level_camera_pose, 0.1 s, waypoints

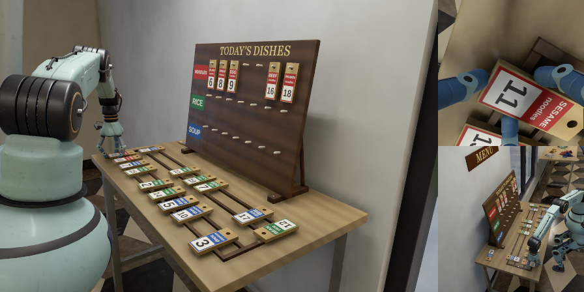R -452 426 1258, 0 100 0, 84 0 54, 48, tips 0 -31 145, 29 15 146, -29 15 146. Base. Camera 1201, 0 29 96, 100 -1 0
R387607565500600500584500554048t500500500i500500500m500500500 B500500500

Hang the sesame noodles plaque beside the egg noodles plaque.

R389599565500600500584500554033t500511496i482491493m518491493
